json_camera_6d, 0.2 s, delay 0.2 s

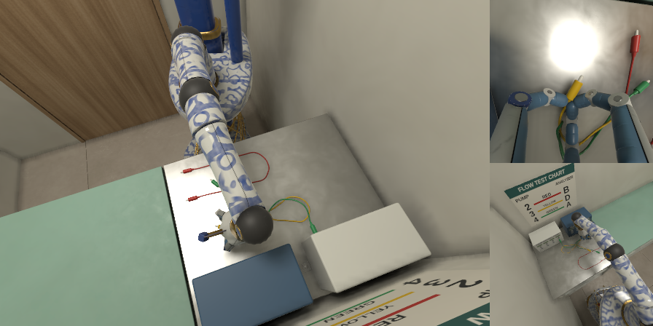R -45 189 703, -25 27 93, 23 -92 33, 2, tips 0 -14 131, 9 6 131, -1 2 131. Base. Camera 731, -4 -43 -90
{"arm": {"position": [-0.045, 0.189, 0.703], "rotation": [-0.940, -0.295, -0.171, 0.228, -0.917, 0.327], "gripper": 0.002, "thumb": [0.000, -0.014, 0.131], "index": [0.009, 0.006, 0.131], "middle": [-0.001, 0.002, 0.131]}, "base": [0.000, 0.000, 0.000]}

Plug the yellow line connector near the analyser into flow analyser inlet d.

{"arm": {"position": [-0.045, 0.182, 0.687], "rotation": [-0.939, -0.296, -0.175, 0.228, -0.917, 0.326], "gripper": 0.000, "thumb": [0.000, -0.006, 0.127], "index": [-0.001, 0.000, 0.124], "middle": [0.008, -0.005, 0.123]}, "base": [0.000, 0.000, 0.000]}
